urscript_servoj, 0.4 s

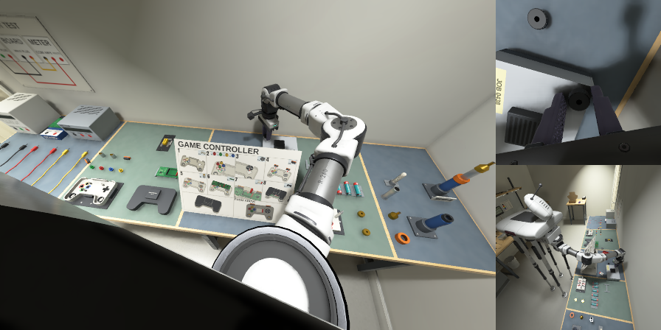R joints 19 94 -106 69 -80 77 -88, 851 155 72, 0 0 -100, 70 72 0, 31. Torso joints 674. Base. Head 21 54. Camera 239 26 656, 56 21 -80, 35 -94 0
servoj([0.3301, 1.6439, -1.8460, 1.2016, -1.3988, 1.3434, -1.5282])
rq_move(182)
set_torso([0.674])
set_base([0.000, 0.000, 0.0000])
set_head([0.3580, 0.9341])

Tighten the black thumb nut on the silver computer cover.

servoj([0.3369, 1.6184, -1.8061, 1.2023, -1.4398, 1.3694, -2.5079])
